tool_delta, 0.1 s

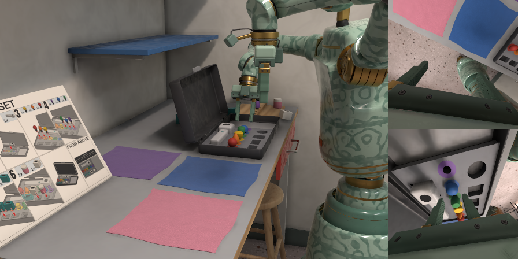R 182 388 1522, -13 91 -39, 95 1 -31, 41. L 170 202 1044, 0 100 0, 11 0 99, 110. Base. Camera 469, 0 27 96, 100 1 0

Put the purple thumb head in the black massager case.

R498499495500500500500 L500500500 B500500500
